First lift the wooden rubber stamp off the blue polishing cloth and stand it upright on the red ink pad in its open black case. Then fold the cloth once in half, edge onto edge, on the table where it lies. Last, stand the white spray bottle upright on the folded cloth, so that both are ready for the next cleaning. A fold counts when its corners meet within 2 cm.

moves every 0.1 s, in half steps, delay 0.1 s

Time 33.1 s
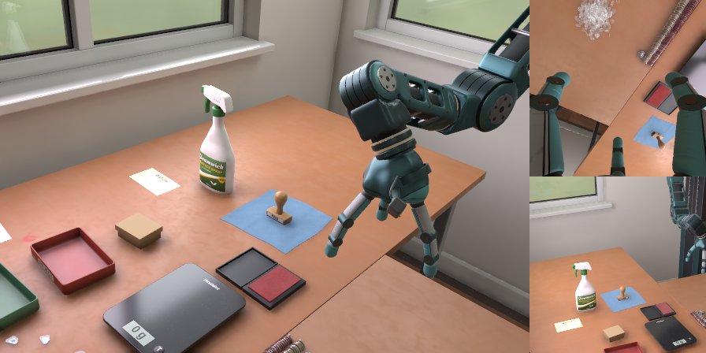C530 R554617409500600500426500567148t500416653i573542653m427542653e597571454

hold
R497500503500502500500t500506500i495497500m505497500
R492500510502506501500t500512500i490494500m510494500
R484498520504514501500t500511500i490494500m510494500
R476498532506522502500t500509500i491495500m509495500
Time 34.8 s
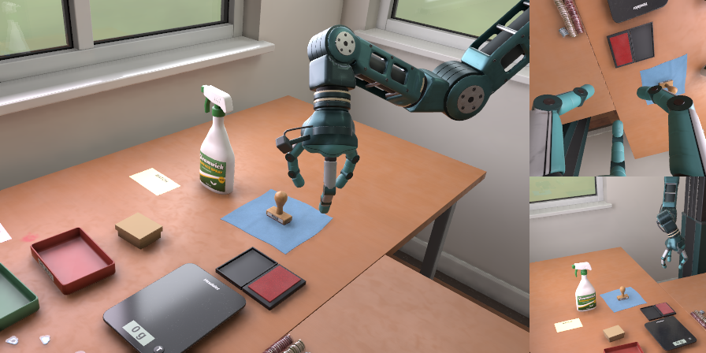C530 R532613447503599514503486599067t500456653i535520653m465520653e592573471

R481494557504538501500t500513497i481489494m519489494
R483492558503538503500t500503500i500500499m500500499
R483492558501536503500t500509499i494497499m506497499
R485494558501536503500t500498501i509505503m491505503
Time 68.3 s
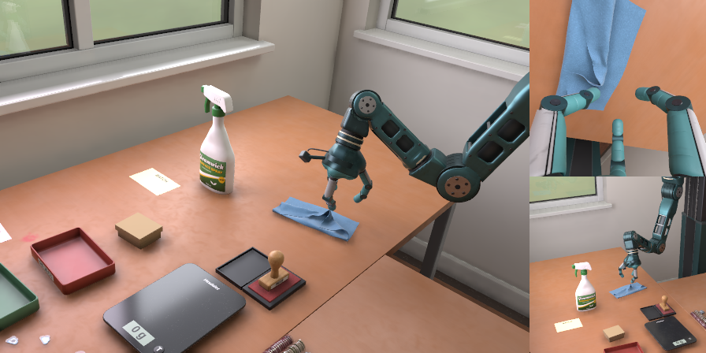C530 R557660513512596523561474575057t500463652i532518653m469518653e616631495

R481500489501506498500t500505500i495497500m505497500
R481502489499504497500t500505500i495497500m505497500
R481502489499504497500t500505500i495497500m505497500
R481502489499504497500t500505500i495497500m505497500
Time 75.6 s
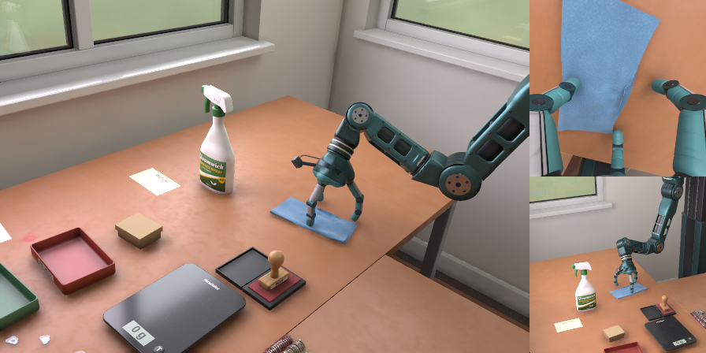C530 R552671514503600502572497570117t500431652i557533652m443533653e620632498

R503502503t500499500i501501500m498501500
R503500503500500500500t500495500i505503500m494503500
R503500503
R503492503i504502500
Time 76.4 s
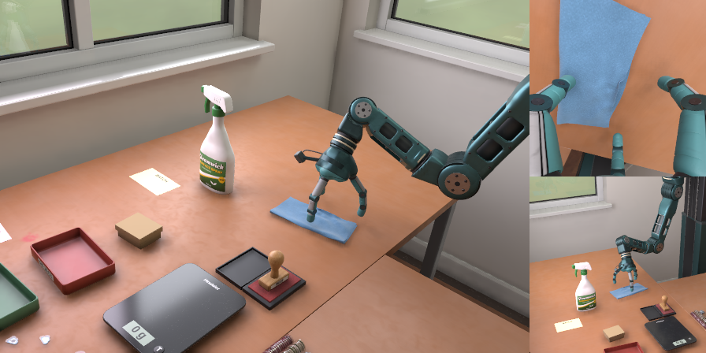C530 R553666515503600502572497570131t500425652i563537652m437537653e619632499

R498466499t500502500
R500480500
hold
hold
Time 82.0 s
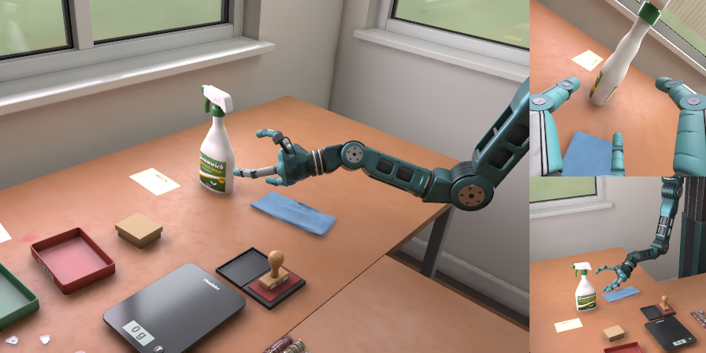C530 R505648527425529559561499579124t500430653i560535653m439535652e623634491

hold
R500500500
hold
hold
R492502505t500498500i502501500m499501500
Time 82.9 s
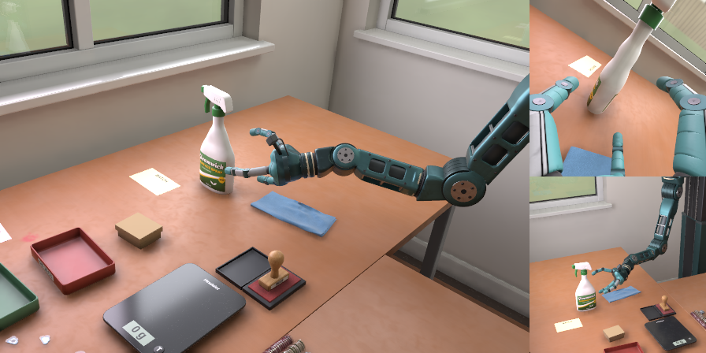C530 R498649532424526559561500579127t500428653i562536653m438536652e616632493

R458514533
R458514533
R459514532
R461514530
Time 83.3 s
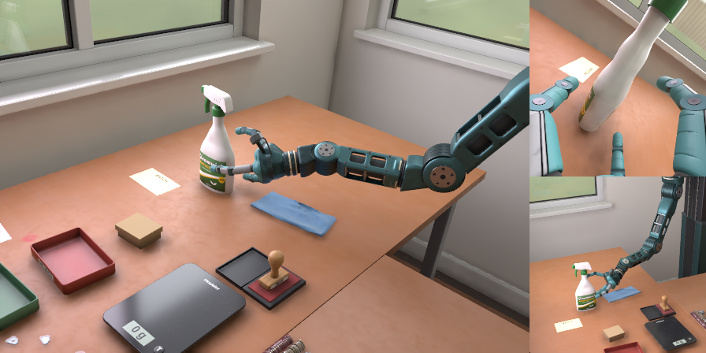C530 R489652539423526559561499579127t500428653i562536653m438536652e605625498

R464512527
R471508521
R482506515t500504500i498499500m502499500
R492504505t500506500i497498500m504498500
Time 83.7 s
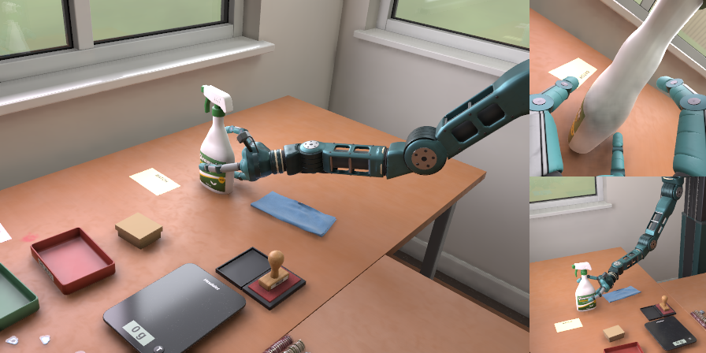C530 R483654544424526559561499579126t500429653i562536653m438536652e597619502

R496500499t500508500i494497500m506496500
R498500495t500509500i491495500m509495500
Rt500502500i494497501m506496501
R499500497t500495500i499500500m501499500
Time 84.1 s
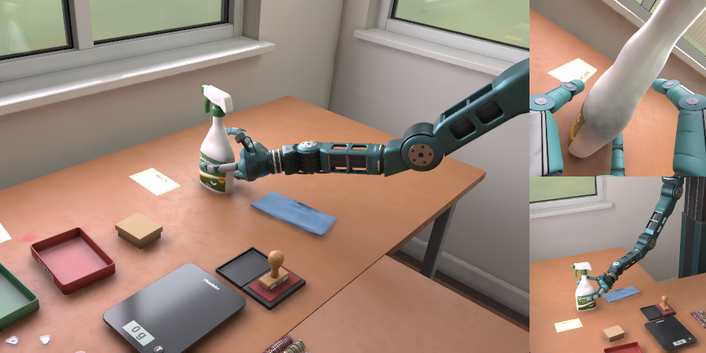C530 R482655543424526559561499579107t500438653i554531653m447531653e596618503

R497500497t500499500i497498500m504498500
Rt500508499i492496499m508495499
Rt500513500i491495500m510494500
Rt500511500i490494500m510494500
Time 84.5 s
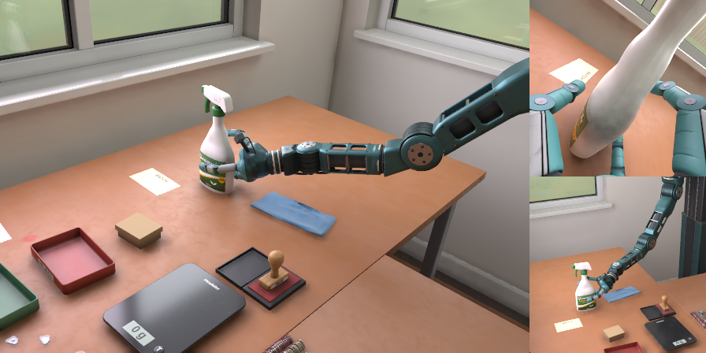C530 R482655543423526559561499579094t500443652i548528653m454527652e595618502

Rt500508500i490494500m511494500
Ri490494500m510494500
Rt500506500i490494500m509495500
Rt500510500i495497500m499500500
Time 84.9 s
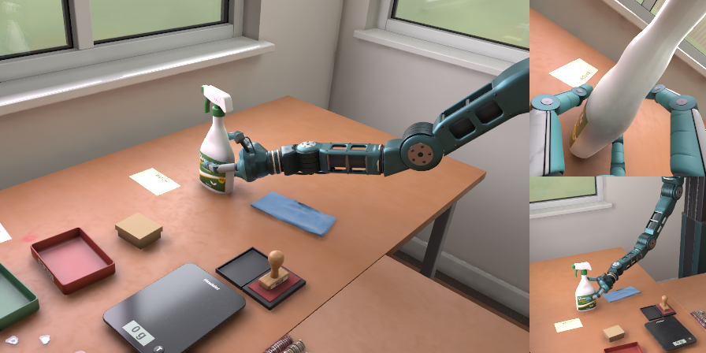C530 R482655543424526559561499579072t500451653i536521653m464521653e596618502

R500498500t500499500i495497500
Rt500507499i490494497m511494497
Rt500516496i480488492m524486492
Rt500525494i472484488m529483489
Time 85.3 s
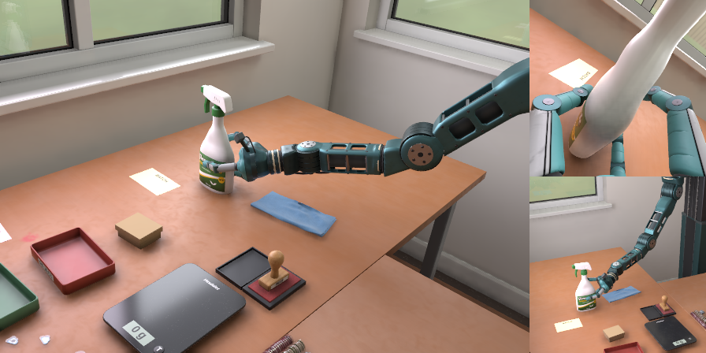C530 R482654543424526559561499579065t500451653i532518652m468518651e596618502

Rt500526493i475486489m523487491
Rt500526494i480488492m518489493
Ri482488492m515490494
Ri483487492m515489494
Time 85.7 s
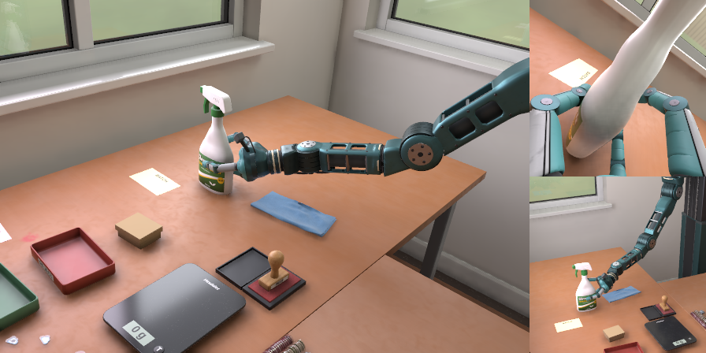C530 R482654543424526559561499579060t500450652i528516651m473516651e595618502

Ri483487492m515489494
Ri484486492m514488494
R502496501i484485492m514488494
R502488501i484485492m514487494
R502478501i485484492m513487494
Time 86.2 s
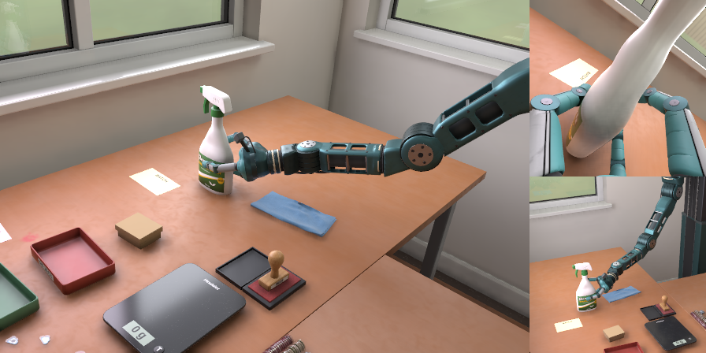C530 R482654543424527559561499579059t500449652i528516651m473516651e596618502

R503466499i486484493m512486494
R511456493i487483493m510487494
R524456487499498504500i488483493m509487495
R539464480499498502500i488482493m509487495
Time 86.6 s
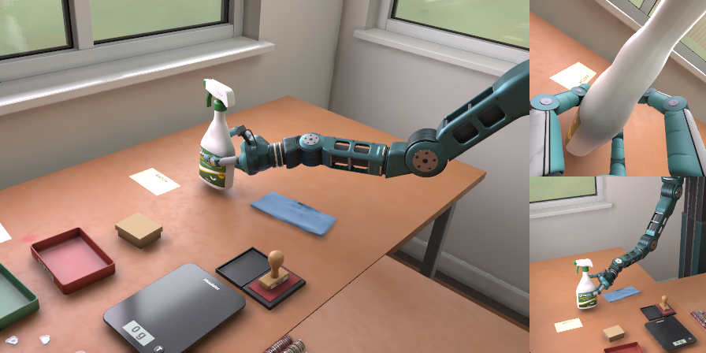C530 R484648541423527558560500580058t500449652i527515650m474515650e601622500

R549470476501498503500i489482493m508486495
R560478469501496503500i489482493m508486495
R568484465499496502500i490481493m507486495
R573488463499496502500i490481493m506486495
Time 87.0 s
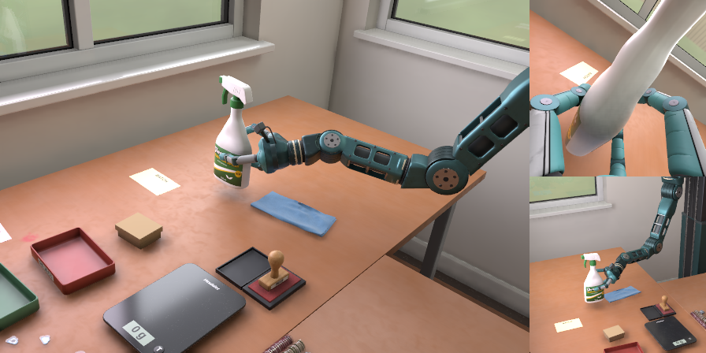C530 R497645535422527556558499581058t500449652i527516650m474515650e615631496

R574488461501496503500i490481494m506486496
R574488461501496503500i491481494m505486496
R573488463499496504500i491480494m505486496
R573490463499496504500i491481494m504485496
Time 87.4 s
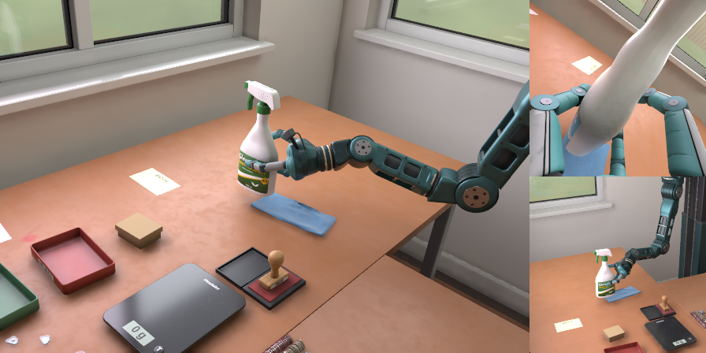C530 R513644527420527554556499583058t500449652i527516650m474515650e631636490

R573490463501496503500i491481494m504485496
R568494465501496503500i491481494m504484496
R560498469499496502500i491481494m503484496
R548506475i491481494m503484496
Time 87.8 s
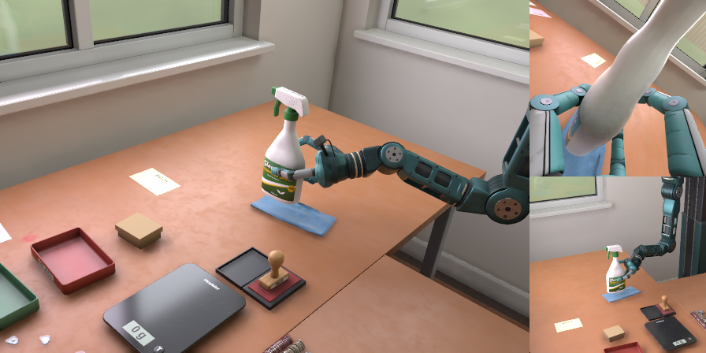C530 R527644519418526551553500585058t500449652i527516650m474515650e646638485

R535512481i491481494m503484496
R521516489i491481494m503484496
R510516495i491481494m503484496
R504512500i491481494m503484497
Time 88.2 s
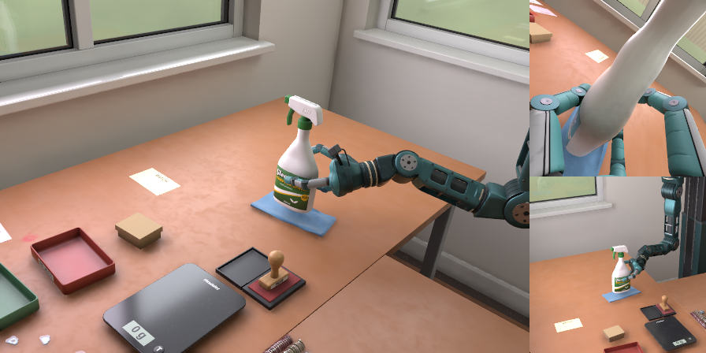C530 R532648517418526551553500585058t500449652i527516650m474515650e652638483

R502506501i491481494m503484497
R503502499499498502500i491481494m503484497
Ri491482494m503484496
Ri491482494m503484496
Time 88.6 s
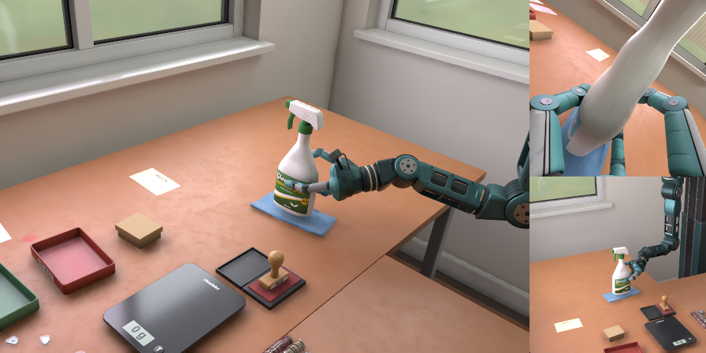C530 R532649517417526550552500585058t500449652i527516650m474515650e652638483

Ri491482493m502484496
Ri491482494m502484497
Ri491482494m502484497
Ri491482494m502484497
R503494499i491482494m502484497
Ri491482494m502484497
Ri491482494m502484497
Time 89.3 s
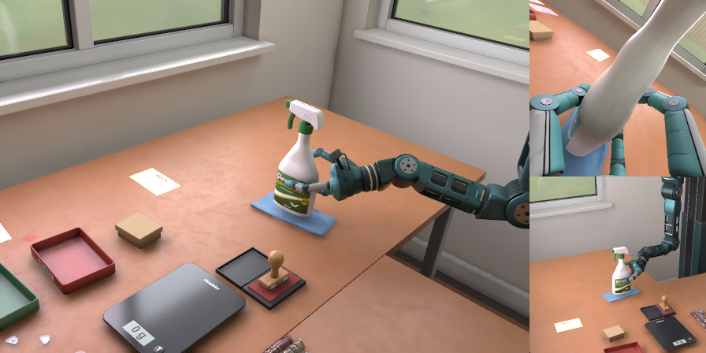C530 R532649517417526550552500585058t500449652i527516650m474515650e652638483

Rt501528493i491482494m502484497
Ri491482494m502484497
R502498501i490482494m502484497
R502504501i490482494m502484497
R502506501i490482494m502484497
R501508498i490482494m501484497
R501508498i490482494m501484497
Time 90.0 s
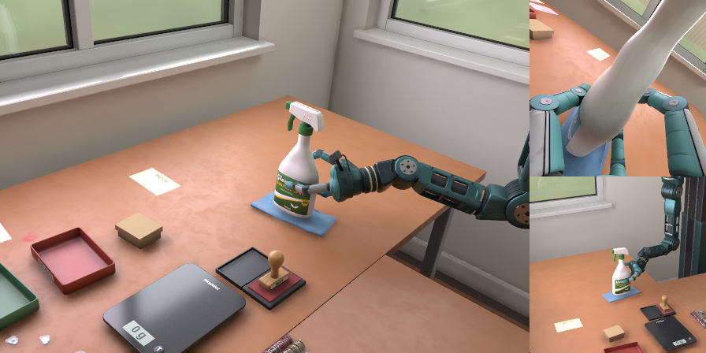C530 R532651517417526550552500585058t500449652i527516650m474515650e652638483

R503508499i490482494m501484497
R502508501i490482494m501484497
R503508499i490482494m501484497
R503506499i490482494m501484497
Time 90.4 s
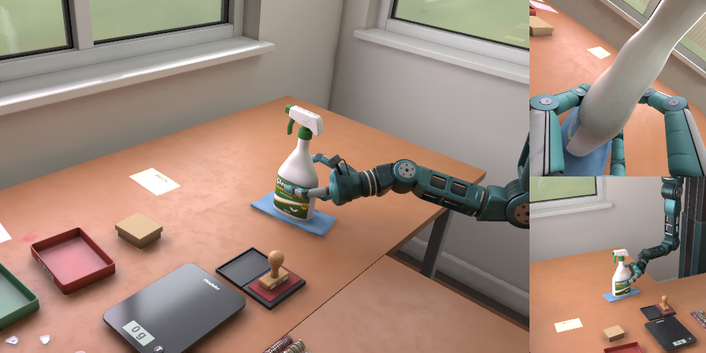C530 R532653517417526550552500585058t500449652i527516650m474515650e652638483

R503508499i490482494m501484497
R503510499i490482494m501484497
R503496499i490481493m501484497
Ri489481493m501484497
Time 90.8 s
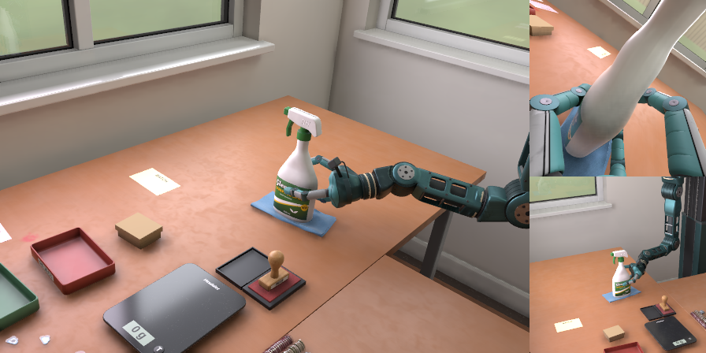C530 R532654517417525550552500585059t500449652i527516651m474515650e652638483

Ri490481493m501484497
Ri490482493m501484497
Ri490481493m501484497
Ri490482493m501484497
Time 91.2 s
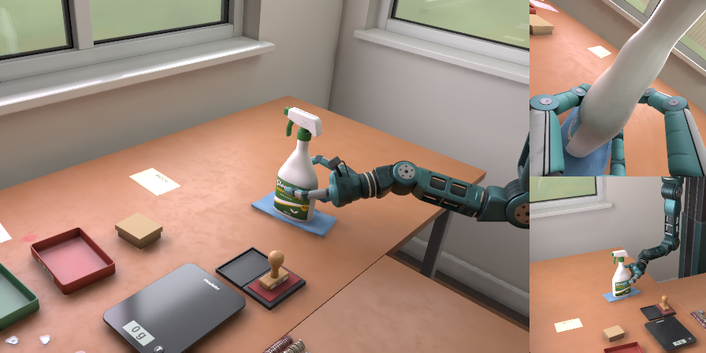C530 R533654517417526550552500585058t500449652i527516650m474515650e652638483

R500500500500500500500t501520496i492488496m502490498
Rt500506499i498496499m500497499
Rt500499500i501500500m499500500
Rt500499500i501501500m499501500
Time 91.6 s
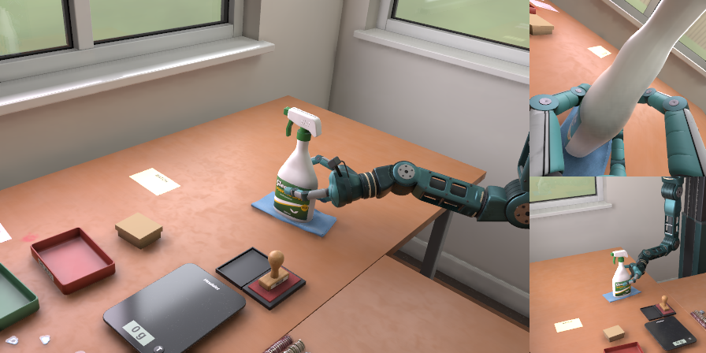C530 R532654517418526550552500585060t500447652i527516651m474515650e652638483

Rt500499500i502501500m498501500
Rt500499500i502501500m497502500
Rt500495500i508505500m491505501
Rt500489500i518510501m480511502
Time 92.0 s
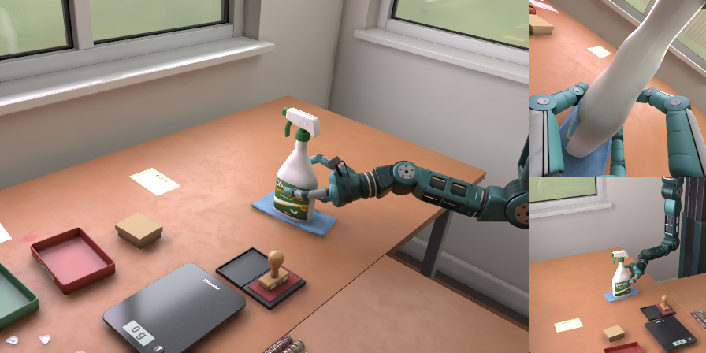C530 R532654517417526550552500585068t500444652i531518651m470517650e652638483

Rt500487500i521512501m478513502
R500500500t500492500i516509501
Rt500499500
Rt500503500
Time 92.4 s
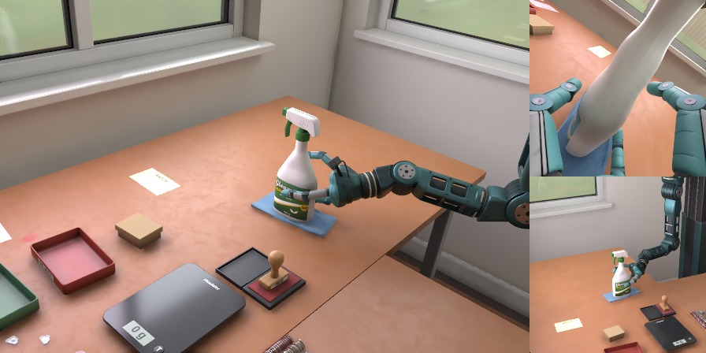C530 R533654517417526550552500585107t500433652i551529652m449530652e652638483

Rt500502500i503502500m497502500
R503498497t500497500i506504500m494504500
R508498495t500497500
R514496492t500499500
R519494490
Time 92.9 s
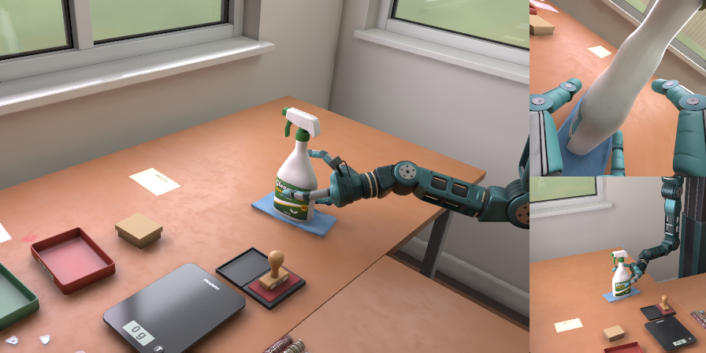C530 R534653516417526550552500585117t500432652i557533652m443533652e654638482

R522490487
R525486484499500497500
R530482481495500492500
R534474478492500486500
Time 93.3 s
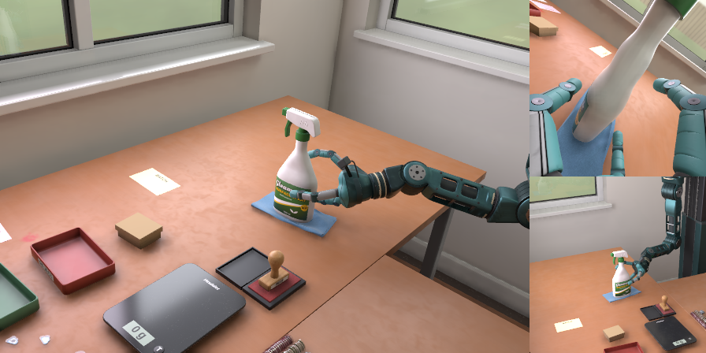C530 R539651513418528550552500585117t500433652i557533652m442533652e660638481

R534464476488500481500
R536458477486500476500
R540454478484500473500
R538454478483500472500
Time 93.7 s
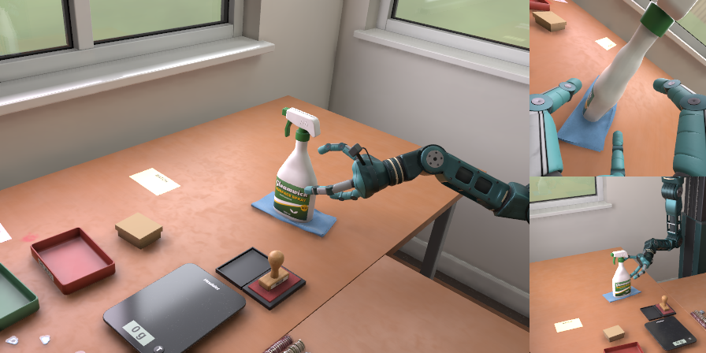C530 R547643508423544546552499586117t500433652i557533652m442533652e661637481

R535460479484502475500
R528468483487502478500
R519476488490500486500
R512484492495500492500
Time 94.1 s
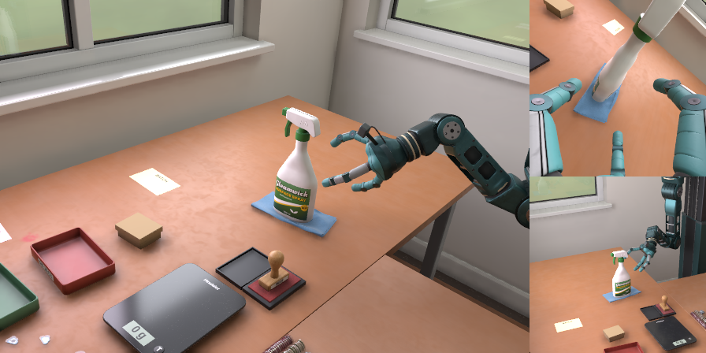C530 R554636503433562541552500585117t500433652i557533652m442533652e654638483

R506494496498500495500
hold
R500500500
hold
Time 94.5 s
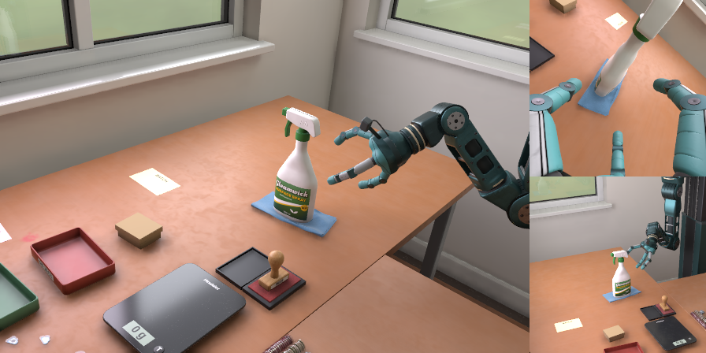C530 R556634503435564540552500585117t500433652i557533652m442533652e653638483

hold
hold
hold
R500502500
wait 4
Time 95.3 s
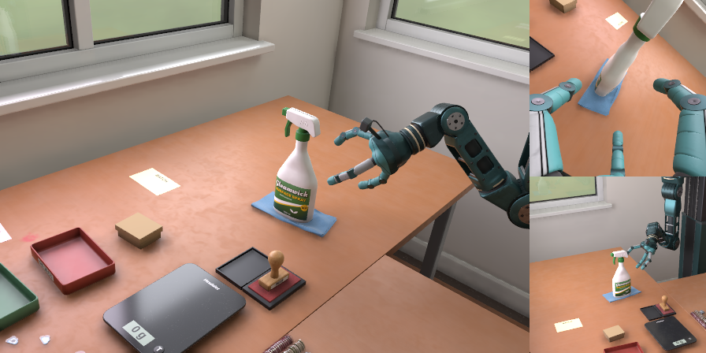C530 R556635503435564540552500585117t500433652i557533652m442533652e653638483

hold
hold
hold
hold
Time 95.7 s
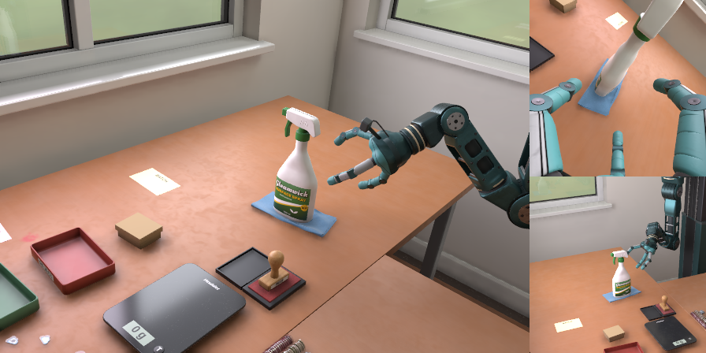C530 R556635503435564540552500585117t500433652i557533652m442533652e653638483

hold
hold
hold
hold
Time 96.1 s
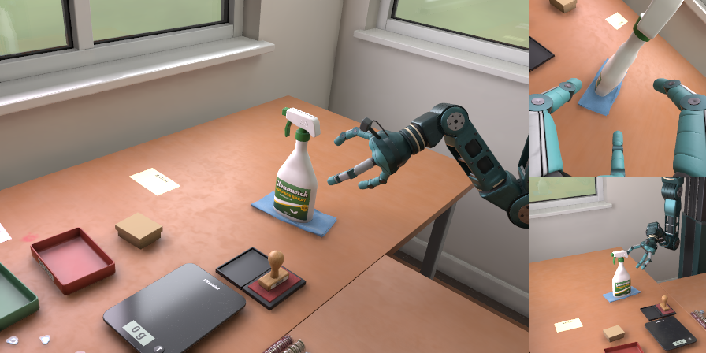C530 R556635503435564540552500585117t500433652i557533652m442533652e653638483

done
